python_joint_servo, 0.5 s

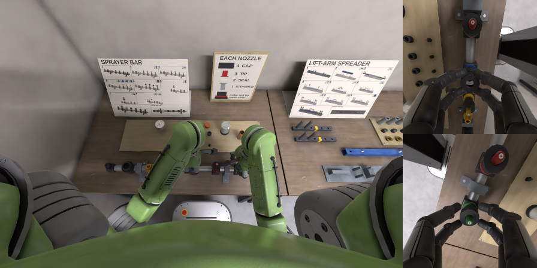R joints -9 -33 30 121 110 160 96, 298 -164 111, 0 0 -100, 92 39 0, 30, tips 19 -23 146, 18 23 146, -18 23 147, -18 -23 146. L joints -36 -37 56 98 109 160 146, 300 36 139, 0 0 -100, -100 0 0, 11, tips 19 13 145, 18 -14 145, -18 -12 145, -18 12 145. Torso joints 831. Base. Head 0 63. Camera 94 0 808, 45 0 -89, 0 -100 0
right.servo_j([-0.154, -0.584, 0.515, 2.106, 1.916, 2.786, 1.673])
right.gripper.move(0.030)
right.move_thumb(0.019, -0.023, 0.146)
right.move_index(0.018, 0.023, 0.146)
right.move_middle(-0.018, 0.023, 0.147)
right.move_ring(-0.018, -0.023, 0.146)
left.servo_j([-0.634, -0.653, 0.972, 1.719, 1.908, 2.793, 2.543])
left.gripper.move(0.011)
left.move_thumb(0.019, 0.013, 0.145)
left.move_index(0.018, -0.014, 0.145)
left.move_middle(-0.018, -0.012, 0.145)
left.move_ring(-0.018, 0.012, 0.145)
torso.move(0.831)
base.move(0.000, 0.000, 0.000)
head.move(0.001, 1.101)

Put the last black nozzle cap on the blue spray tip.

right.servo_j([-0.151, -0.710, 0.707, 1.996, 2.045, 2.644, 0.660])
right.gripper.move(0.029)
right.move_thumb(0.019, -0.024, 0.146)
right.move_middle(-0.018, 0.022, 0.146)
right.move_ring(-0.018, -0.024, 0.146)
left.servo_j([-0.637, -0.599, 0.845, 1.764, 1.990, 2.699, 2.630])
left.gripper.move(0.000)
left.move_thumb(0.018, 0.006, 0.142)
left.move_index(0.020, -0.001, 0.140)
left.move_middle(-0.016, -0.003, 0.142)
left.move_ring(-0.016, 0.002, 0.141)
torso.move(0.830)
